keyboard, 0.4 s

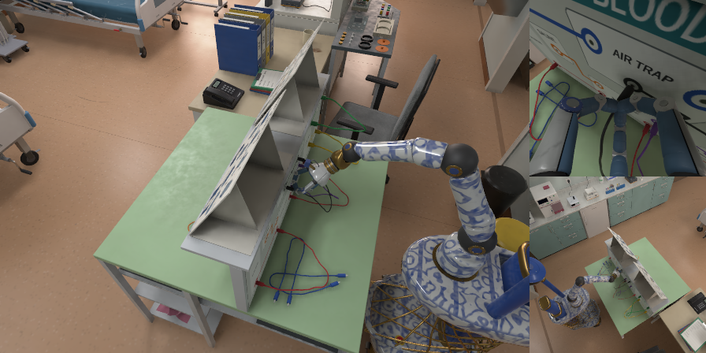R 111 960 773, -76 63 -17, 9 37 93, 0, tips 0 -7 133, 6 4 131, -6 8 134. Base. Camera 1185, 0 75 66, 100 0 0

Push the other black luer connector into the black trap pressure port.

> a2 r4 w2 i2 e4 j6 thumb 0 2 -2 index -3 -2 -3 middle 3 -1 -3
